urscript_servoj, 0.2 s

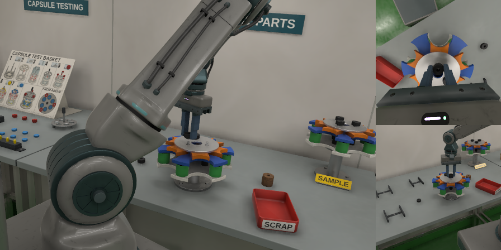R joints 33 38 62 106 -38 60 -122, 531 104 169, 0 1 -100, 24 97 1, 25. Torso joints 550. Base. Camera -242 -330 476, 83 47 -30, 52 -85 8
servoj([0.5736, 0.6652, 1.0849, 1.8453, -0.6713, 1.0467, -2.1247])
rq_move(196)
set_torso([0.550])
set_base([0.000, 0.000, 0.0000])

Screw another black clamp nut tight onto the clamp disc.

servoj([0.5692, 0.6698, 1.0784, 1.8488, -0.6768, 1.0390, -2.1203])
rq_move(255)
set_base([0.000, 0.000, 0.0002])
